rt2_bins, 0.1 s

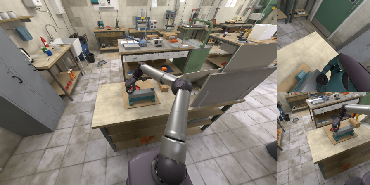R 620 96 147, 0 0 -100, -19 98 0, 13, tips 16 27 124, 16 65 125, 7 44 65, -10 41 58, -21 40 52. Base. Camera 23 137 708, 71 -14 -69, -19 -98 0

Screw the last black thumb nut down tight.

0 128 128 128 128 128 114 254 128 128 128 128 128 128 128 129 127 128 128 128 128 129 127 128 128 128
